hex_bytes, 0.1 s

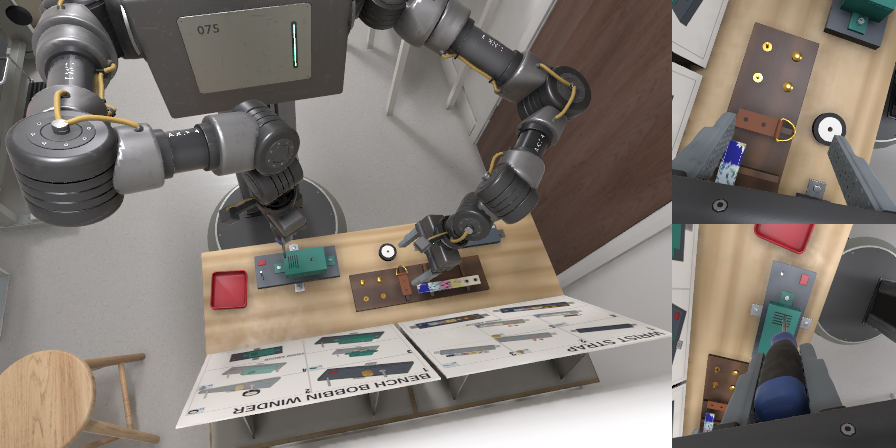R -68 778 362, 0 100 0, -62 0 78, 29. L 215 907 351, -41 91 -11, -26 0 97, 82. Base. Camera 1002, 5 90 44, 100 -5 0

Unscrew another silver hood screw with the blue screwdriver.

82A8028848007FE9E0FC9800800800800800800405800800800
